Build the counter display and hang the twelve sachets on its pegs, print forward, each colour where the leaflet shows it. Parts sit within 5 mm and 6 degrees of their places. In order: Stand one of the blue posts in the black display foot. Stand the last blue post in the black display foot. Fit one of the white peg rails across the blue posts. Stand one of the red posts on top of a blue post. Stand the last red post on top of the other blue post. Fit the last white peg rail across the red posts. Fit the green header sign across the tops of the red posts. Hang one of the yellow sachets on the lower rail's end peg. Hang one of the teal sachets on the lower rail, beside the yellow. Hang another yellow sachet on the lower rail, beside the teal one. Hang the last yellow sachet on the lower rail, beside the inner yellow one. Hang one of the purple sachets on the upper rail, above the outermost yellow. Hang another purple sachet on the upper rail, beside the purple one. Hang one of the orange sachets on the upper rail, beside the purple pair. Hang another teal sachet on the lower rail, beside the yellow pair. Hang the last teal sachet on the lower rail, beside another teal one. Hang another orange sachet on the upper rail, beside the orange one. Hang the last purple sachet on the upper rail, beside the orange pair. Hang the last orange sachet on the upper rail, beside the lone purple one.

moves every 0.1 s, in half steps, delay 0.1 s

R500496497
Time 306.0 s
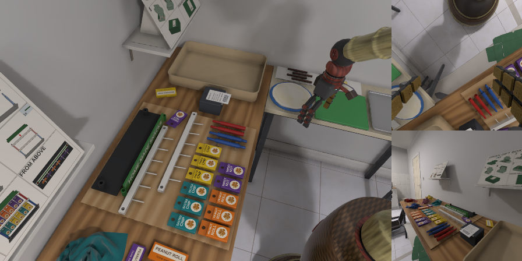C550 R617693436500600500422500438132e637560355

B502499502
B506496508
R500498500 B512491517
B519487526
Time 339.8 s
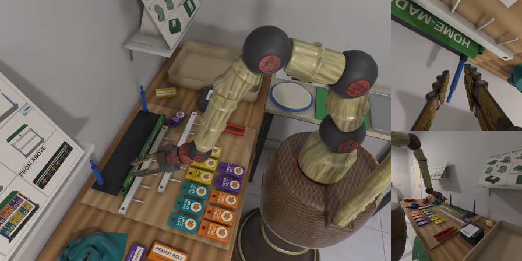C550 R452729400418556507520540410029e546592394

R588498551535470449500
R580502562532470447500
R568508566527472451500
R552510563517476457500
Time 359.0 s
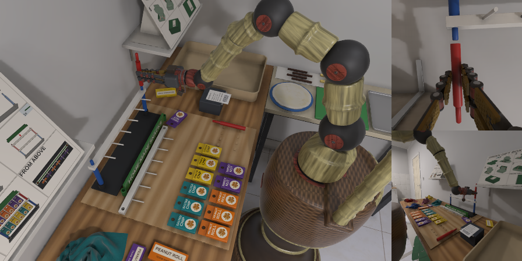C550 R448696498406516530470500405018e558598439

hold
hold
R502498498
R502500498
R502502498
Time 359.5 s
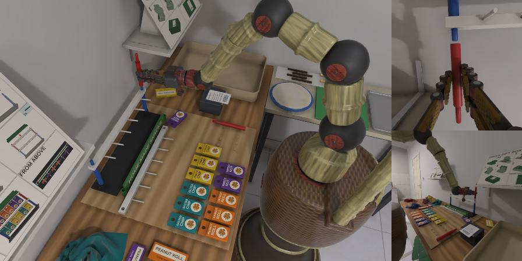C550 R447697497406516530470500405018e558598440

R500502498
R500504498
R502506498
R502508498
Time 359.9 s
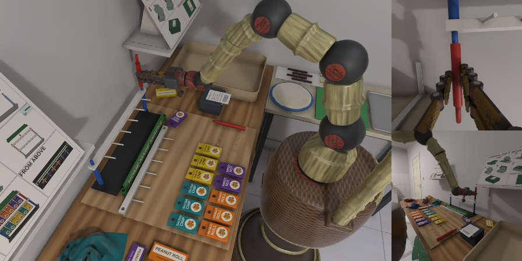C550 R447698498406515530470500405018e557599440

R504512498
R502518498
R500498498500500500500
R502498498500500498500
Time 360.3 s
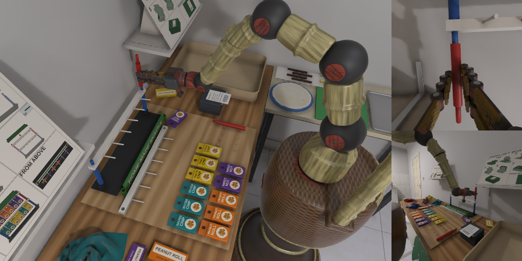C550 R447700497406515530470500405019e557601441

hold
hold
hold
hold
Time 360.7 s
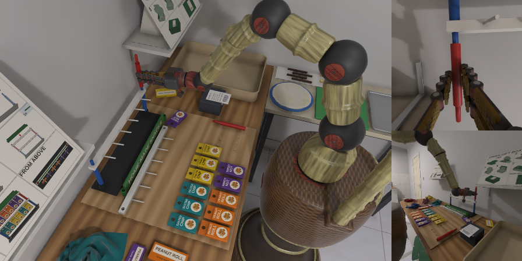C550 R447698498406515530470500405018e557600440

R502494496
R502494496500500498500
R502492496
R504490498
R506490498
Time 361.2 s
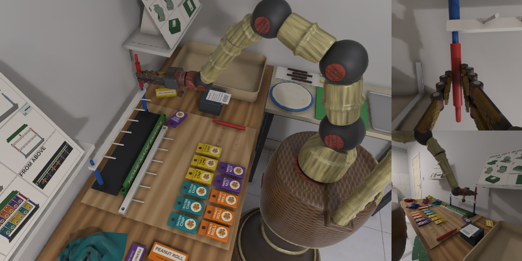C550 R447698498406516530470500405018e558599440

hold
hold
hold
hold
R502496496
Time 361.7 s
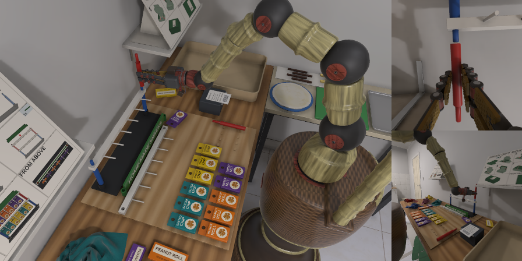C550 R448697498406516530470500405018e558598440

R502496496
R502498496500500502500
R502502498
R502506498
R500506498
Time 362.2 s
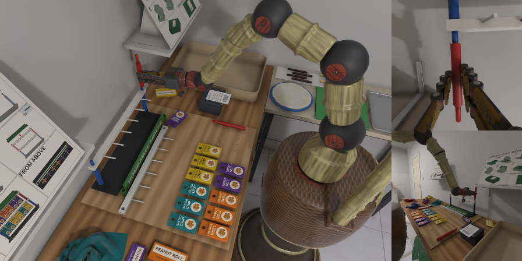C550 R448698497406515530470500405018e557599440

R502510496
R502514496
R504520496
R502498498500500498500
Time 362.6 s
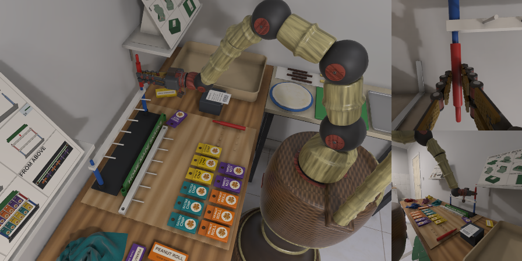C550 R448698497406513530470500405018e557600441

hold
hold
hold
hold
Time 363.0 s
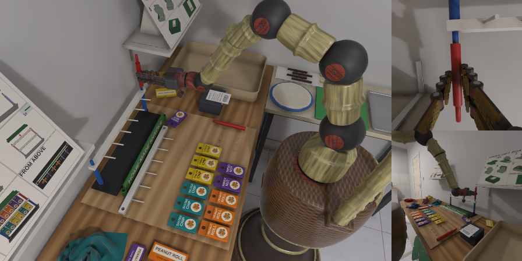C550 R447698498406514530470500405018e557600440

hold
R504496496498500498500
R502492496
R498492498500500498500
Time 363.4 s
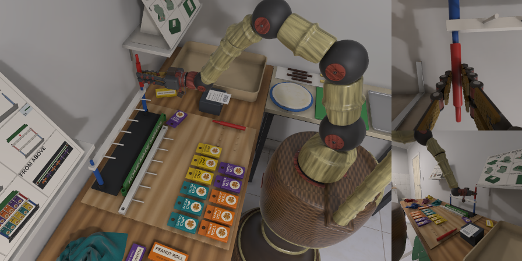C550 R448698497406516530470500405018e558599440

R494492500
hold
hold
hold
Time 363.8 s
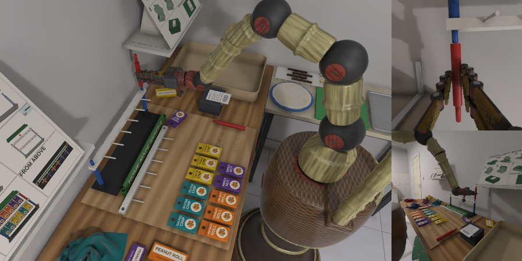C550 R447698498406516530470500405018e557599440

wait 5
R502498498
R502500498
R502504498
R502508498
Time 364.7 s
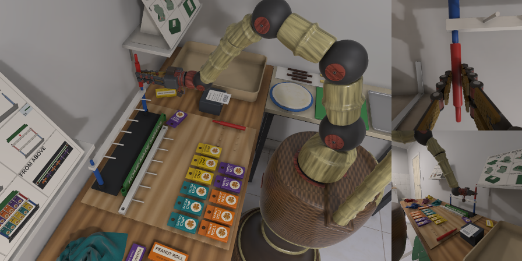C550 R447698498406516530470500405018e557599440

R502510498
R502510498
R502508496
R502508496
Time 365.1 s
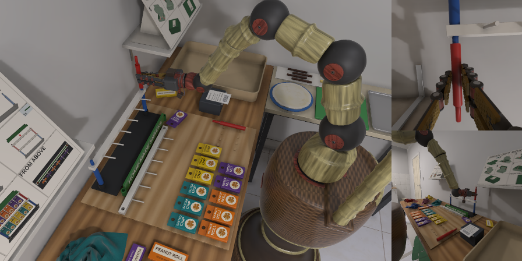C550 R447701498406516530470500405018e556601441

R502508496
R502508498
R502508498
R502506498
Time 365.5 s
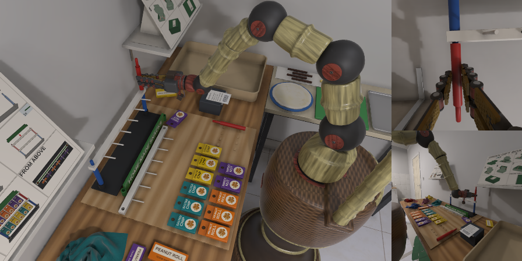C550 R447703498406516530470500405018e555603442

hold
hold
R502500498500500498510
R502500498500500498509
hold
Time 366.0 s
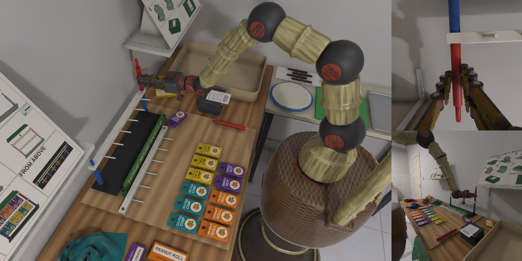C550 R447704498406515530470500405018e555603442

hold
hold
hold
R504492496
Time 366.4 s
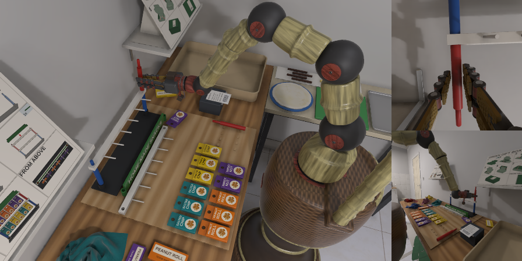C550 R447704498406516530470500405027e555603442

R512488494
R524484491
R542482487498500498500
R556484484498504492500
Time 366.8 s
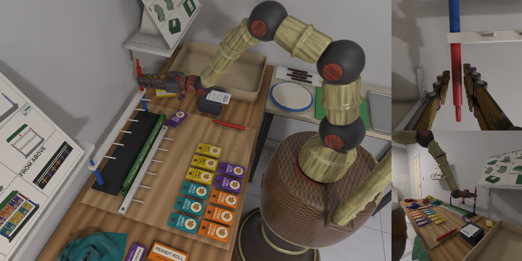C550 R450703497406516530470500405027e558600441

R566496484498508484500
R568512488499514474500
R570526490499520466500
R576530490499526460500
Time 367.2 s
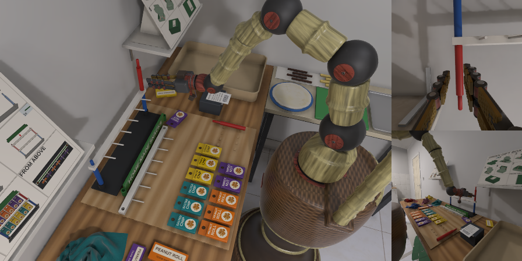C550 R463703494411528536464504407027e565591435

R584534488497528456500
R592538483495524450500
R602542483490514448500
R607544481486506446500
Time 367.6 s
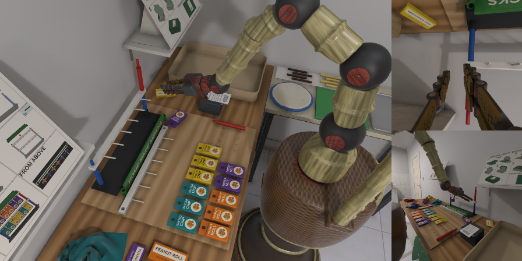C550 R480711492431554548452515414027e571582426

R614548483480500447500
R610546483477498451500
R598540485477498457500
R586534485479498463500
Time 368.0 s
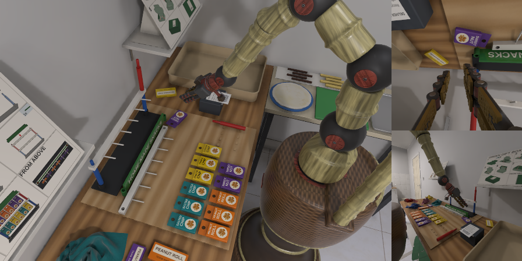C550 R501721489453579539458519411027e576576425

R584534488479498465500
R598538487475496461500
R614544485469496459500
R618546485465496459500
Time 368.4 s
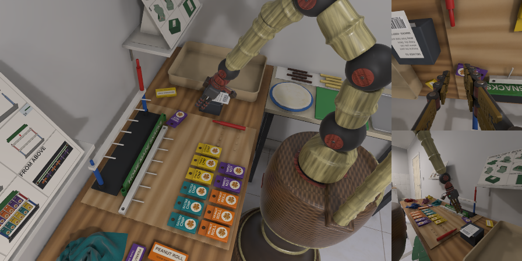C550 R519728485475594525465515408027e578576430

R614544483465498461500
R598538485473498461500
R582532486479500465500
R564524488485500470500
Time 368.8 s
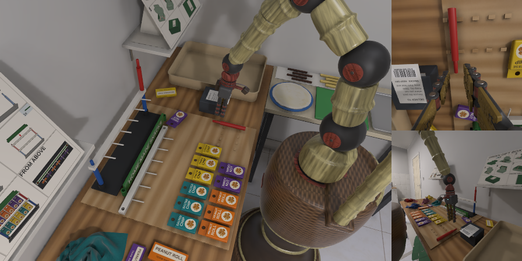C550 R540737483500600504469503405027e576580438

R550516491487500476500
R536510493491500482500
R522504495496500490500
R510500496498500496500
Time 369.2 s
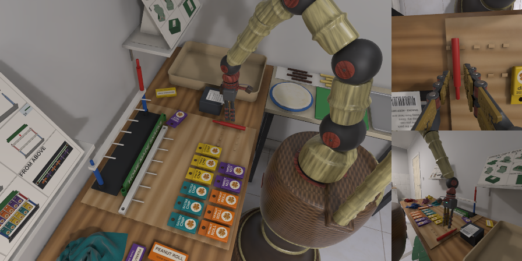C550 R548741481514599496470500405027e574583442

hold
R500498498
hold
hold
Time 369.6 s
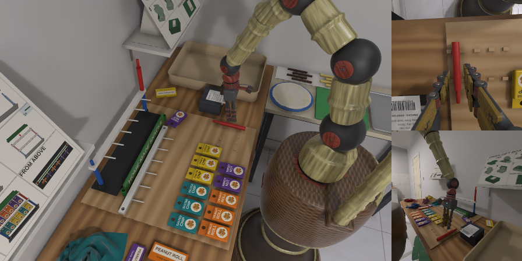C550 R549741481515599495470500405027e574583442

hold
R504506498
R506516496
R508536496
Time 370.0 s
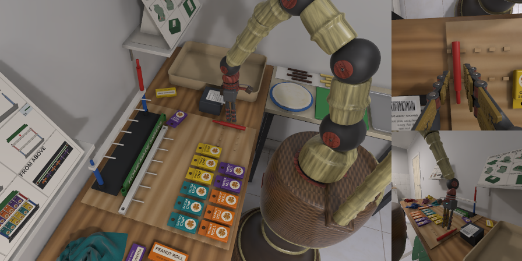C550 R549743481515599495470500405027e573584443

R508548496
R510552494500498500500
R508542496
R506528496
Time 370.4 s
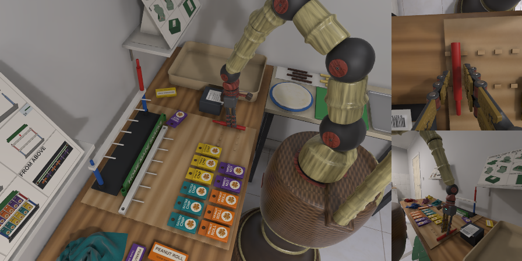C550 R551753480515599495470499404027e570590448

R504516498502500500500
hold
hold
hold
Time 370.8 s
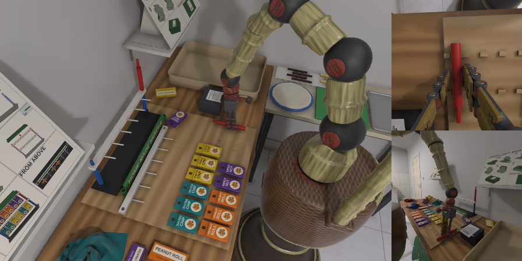C550 R551755480515599495470500404027e569592449

hold
R502498498500500500472
hold
hold
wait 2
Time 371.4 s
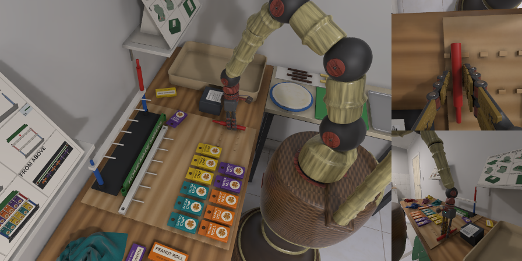C550 R551756480516599495470500404026e569592449

hold
hold
hold
hold
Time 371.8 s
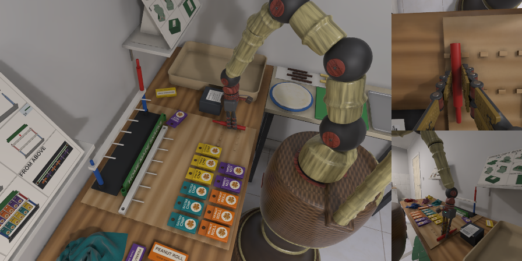C550 R551756480515599495470500404019e569592449

hold
R500494498
R500486498
R500472496
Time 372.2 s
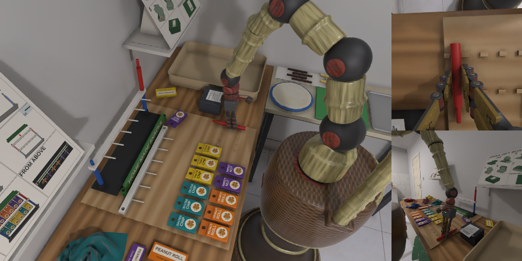C550 R551755480515599495470500404018e569592448

R498454494
R492440488504498502500
R473440475508494506500
R453452457512490510500
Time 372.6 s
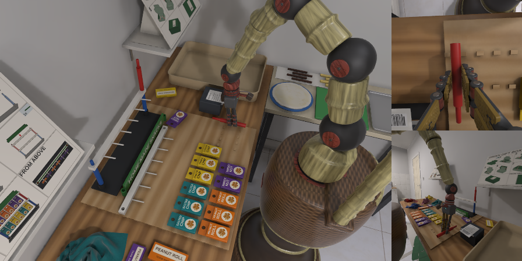C550 R550746479514599497471502404018e572584441

R428464438511488522500
R412468425507484534500
R404468417509482536500
R401466415513480532500
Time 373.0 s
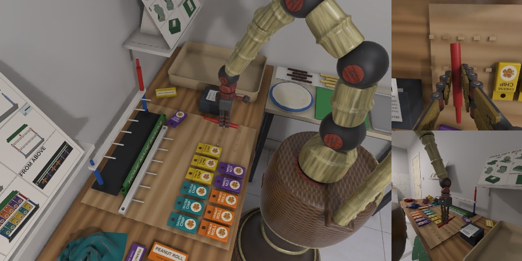C550 R535739467498600505480505402018e573577428

R397466413515482530500
R397466411513482532500
R397466411511482534500
R397466411509484534500
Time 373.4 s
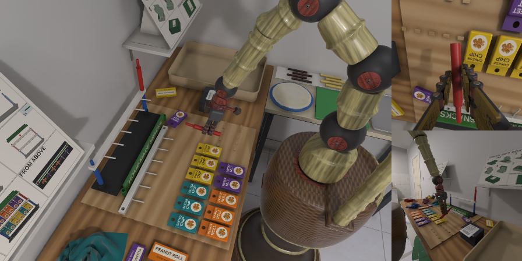C550 R517734452480597514489512401018e573574417

R395464411507486534500
R391460409507488534500
R389456409503488536500
R391456411501488536500
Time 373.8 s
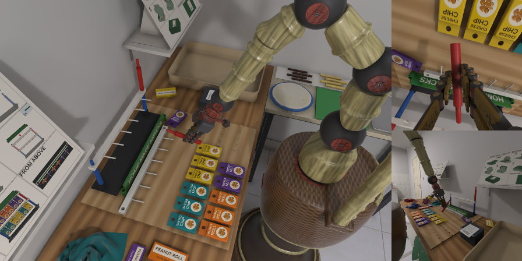C550 R494727433455588517496517402018e572573405

R390452419499488538500
R390450425497490538500
R390446431495492538500
R390444433493494536500
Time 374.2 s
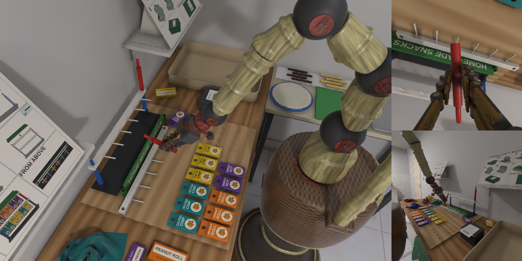C550 R471718417434574513498516401018e569576399

R390438439491496536500
R388434443491498536500
R390432449495504536500
R391432451499510536500
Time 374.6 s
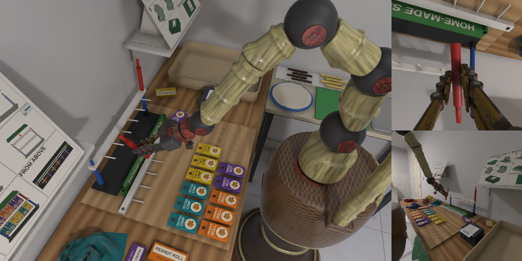C550 R449706405418557509497511401018e563579394

R395434453501518536500
R399440459501522534500
R411458471499524534500
R428478486499522532500
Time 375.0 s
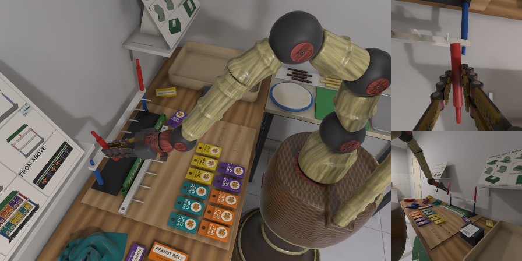C550 R428694395409537519482508402018e553586386

R444500500499518530500
R456510507497512526500
R472516509497506520500
R486512508498502514500
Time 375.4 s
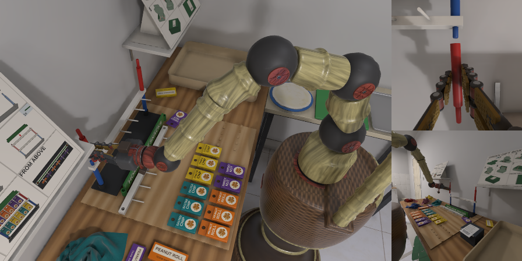C550 R417695394407522529471503404018e544595382

R496504508
hold
hold
hold
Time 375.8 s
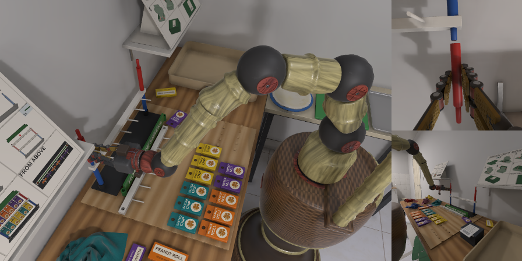C550 R415696395406516529470500404018e541599382

hold
hold
hold
R504496504
hold
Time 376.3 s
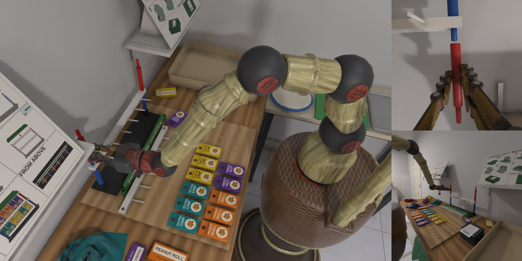C550 R415697395406516529470501404018e541599382

R502496504
hold
hold
hold
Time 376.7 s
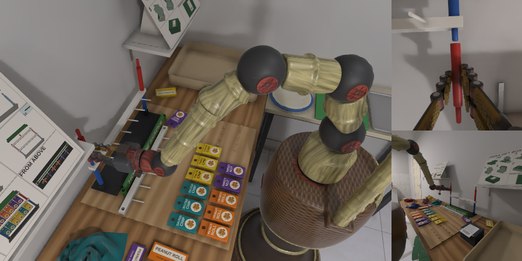C550 R415697395406516529470501404018e541599382

R504496502
R504498502
R504500502
R502502502
R502504502
R502506502
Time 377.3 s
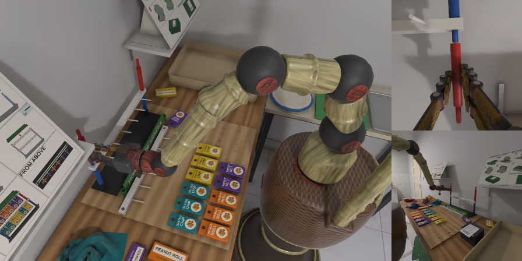C550 R415698395406516529470501404018e540600382

R504508502
R504508502
R504508502
R502506502
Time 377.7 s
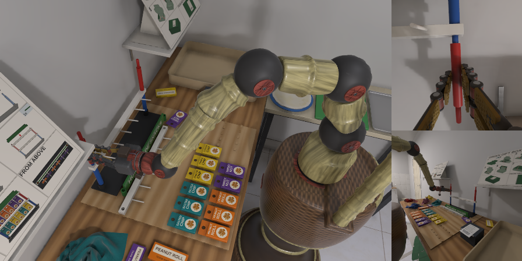C550 R415700395406516529470501404018e539602382

R502506502
R502508500
R504510500
R504510502
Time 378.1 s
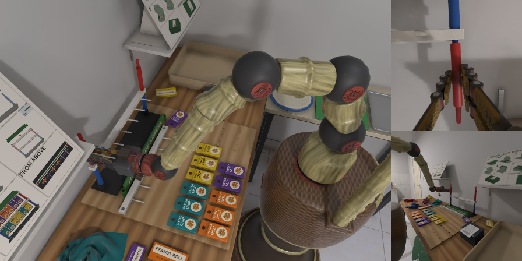C550 R415702395406516529470501404018e539603382

R504504502
Re470498495
R504500502500502500500
hold
